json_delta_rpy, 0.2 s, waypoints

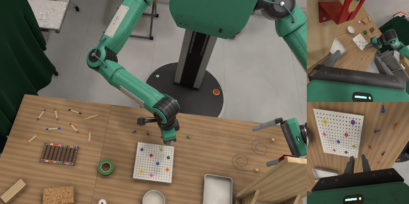R 613 -16 75, 7 14 -99, -88 -46 -12, 23. L 629 290 281, 30 -75 -59, -67 -61 43, 110. Camera 1080 -4 1156, -49 -9 -87, -28 96 6

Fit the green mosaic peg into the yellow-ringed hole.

{"right": {"position": {"x": -10.0, "y": 8.2, "z": 6.9}, "rotation": {"roll": 1.7, "pitch": -4.6, "yaw": 15.9}, "grip": 0.24}, "left": {"position": {"x": 0.1, "y": 0.3, "z": -0.2}, "rotation": {"roll": 0.1, "pitch": -0.1, "yaw": 0.0}}}
